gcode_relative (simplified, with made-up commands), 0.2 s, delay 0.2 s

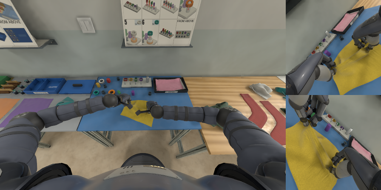R 474 -46 15, 3 2 -100, 99 12 4, 7, tips 16 38 124, 21 59 125, 4 61 125, -12 52 122, -28 56 109. L 494 111 68, 1 -2 -100, -93 36 -2, 0, tips 15 -49 121, 23 -58 126, 4 -58 124, -12 -52 122, -28 -55 109. Base. Head 0 52. Camera 125 0 659, 62 0 -79, 0 -100 0

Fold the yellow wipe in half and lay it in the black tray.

T1 G91 G1 X0.3 Y0.4 Z0.9 A0.0 B0.0 C0.0 S0.2
T1 M100 (thumb) -0.1 2.3 -0.4
T1 M100 (index) 0.0 -2.6 0.3
T1 M100 (little) -0.2 -2.9 0.1
